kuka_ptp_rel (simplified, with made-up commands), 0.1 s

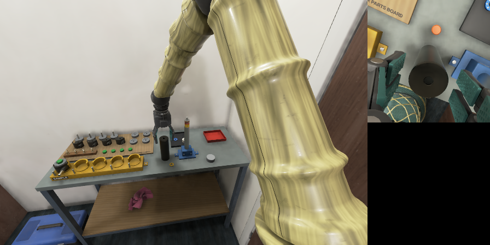R joints 145 2 3 102 -5 -44 14, 755 -205 149, 0 0 -100, -14 -99 0, 72. Torso joints 505. Head -25 31. Camera 133 -38 618, 78 -36 -51, -42 -91 0

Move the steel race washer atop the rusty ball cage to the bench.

PTP_REL {A1 1.27, A2 0.32, A3 -0.16, A4 -0.22, A5 -0.05, A6 -1.52, A7 -0.29}
GRIP(40.0)
